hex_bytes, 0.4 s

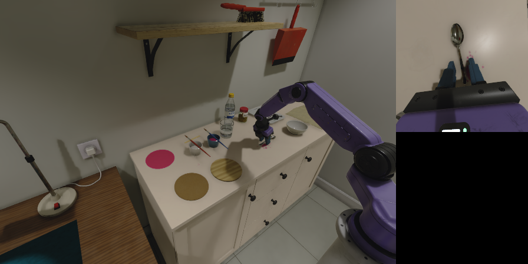R 383 628 856, 35 91 24, 57 0 -82, 32. Camera 646, 0 55 83, 100 0 0

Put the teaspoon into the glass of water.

800800800800800800EA2
